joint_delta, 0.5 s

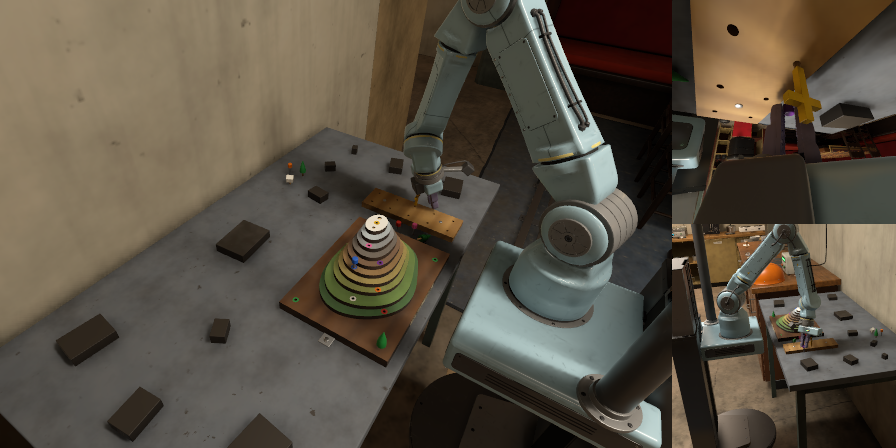R joints 20 37 -2 133 -52 29 -30, 358 -179 839, -24 -24 -94, 71 -71 0, 11. Torso joints 521. Base. Camera 165 674 1445, 37 -67 -64, -85 -52 5

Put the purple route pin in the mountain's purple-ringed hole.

R498381561530518592383489
